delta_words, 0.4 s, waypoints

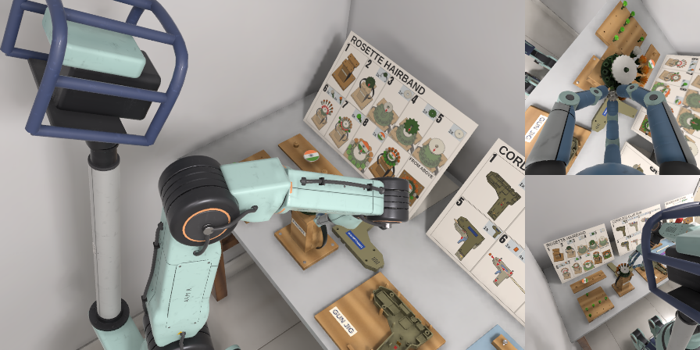R 138 950 710, -31 79 53, 73 -16 66, 14, tips 0 -16 146, 14 7 146, -12 7 146. Base. Camera 1959, 0 76 65, 100 0 0

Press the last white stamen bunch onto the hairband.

R left 3 down 5 away 3 tipaway 0 close 14t500501499i497499499m502499500
